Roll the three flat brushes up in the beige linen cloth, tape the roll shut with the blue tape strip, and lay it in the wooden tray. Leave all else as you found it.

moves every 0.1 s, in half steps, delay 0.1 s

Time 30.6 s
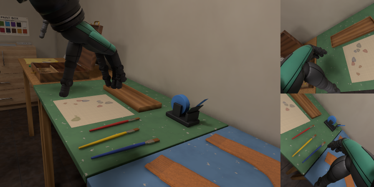C518 R475529354500600501564499577096t515488623i521606624m504606625r487607622l472604602e442481251 L417512460500600500435500424096t515512623i521394624m504394625r487393622l472396602e326506447

hold
R498492499e506506496 L498492499e505504498
R498476499e517506492 L497474496e516504494
R499458497501500498500e521500492 L498454495501500498500e521496488
R497448496e524494496 L497446496e524488482
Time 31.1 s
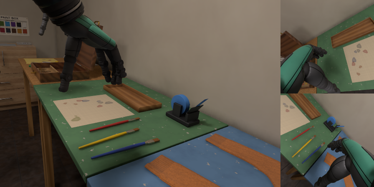C518 R475525354500600501564499577096t515488623i521606624m504606625r487607622l472604602e444482251 L417508460500600500435500424096t515512623i521394624m504394625r487393622l472396602e328506447

R496452498e525490498 L498452499e522482482
R500458500e522488501 L500460500e517480482
R501466503e521490503 L504468502e516482481
R503474504e520490505 L503478504e514488480
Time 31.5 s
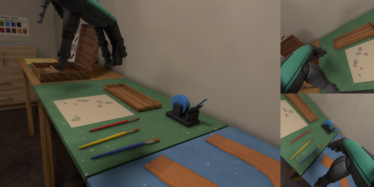C518 R474514354501600501564499577096t515488623i521606624m504606625r487607622l472604602e448480250 L416498459501600500435501424096t515512623i521394624m504394625r487393622l472396602e332502443

R503488504499500502500e515496505 L503492504499500502500e512500484
Re509504504 Le511508490
R500504500
hold
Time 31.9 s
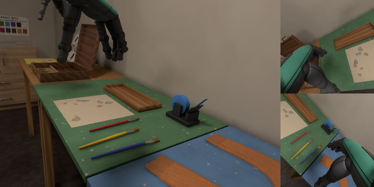C518 R475512354500600501564500577096t515488623i521606624m504606625r487607622l472604602e452479251 L417496460500600499435500424096t515512623i521394624m504394625r487393622l472396602e335502440

hold
R498498499 L498496499
L498498499 B502503497
B508510490
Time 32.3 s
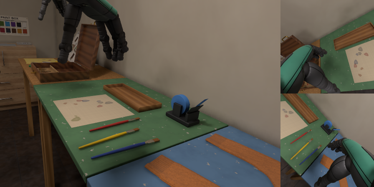C518 R475513354500600501564499577096t515488623i521606624m504606625r487607622l472604602e452479251 L417496460500600500435500424096t515512623i521394624m504394625r487393622l472396602e336502440

B517518481
B525526473
R499500511498500499500 B530532467
B534537462
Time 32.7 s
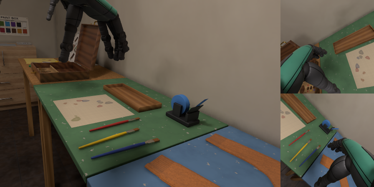C518 R475513358500600501569499572096t515488623i521606624m504606625r487607622l472604602e447479255 L424496467500600500430500428096t515512623i521394624m504394625r487393622l472396602e340502450

B537539459
B537539459
B535537461
B532534464
